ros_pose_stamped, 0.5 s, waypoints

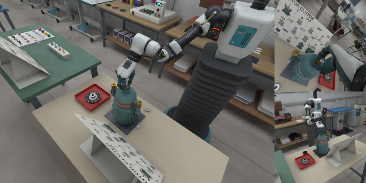R 563 -434 272, 1 0 -100, 98 -20 1, 19, tips 14 30 124, 23 64 125, 6 64 125, -10 43 56, -22 42 51. Base. Camera 1012 -171 770, -64 -28 -71, -48 87 8
pose: {position: {x: 0.5632, y: -0.4340, z: 0.2716}, orientation: {x: 0.775, y: 0.631, z: 0.001, w: 0.003}}
gripper: {position: 0.0187}
thumb: {thumb_x: 0.0141, thumb_y: 0.0300, thumb_z: 0.1240}
index: {index_x: 0.0234, index_y: 0.0637, index_z: 0.1252}
middle: {middle_x: 0.0061, middle_y: 0.0636, middle_z: 0.1252}
ring: {ring_x: -0.0100, ring_y: 0.0428, ring_z: 0.0558}
little: {little_x: -0.0220, little_y: 0.0420, little_z: 0.0506}
base: {forward: 0.0000, left: 0.0000, turn_left: 0.000}

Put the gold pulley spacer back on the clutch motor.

pose: {position: {x: 0.5640, y: -0.4343, z: 0.2813}, orientation: {x: 0.775, y: 0.631, z: 0.001, w: 0.003}}
gripper: {position: 0.0301}
thumb: {thumb_x: 0.0143, thumb_y: 0.0243, thumb_z: 0.1243}
index: {index_x: 0.0235, index_y: 0.0695, index_z: 0.1258}
middle: {middle_x: 0.0061, middle_y: 0.0694, middle_z: 0.1255}
ring: {ring_x: -0.0101, ring_y: 0.0430, ring_z: 0.0557}
little: {little_x: -0.0211, little_y: 0.0404, little_z: 0.0517}
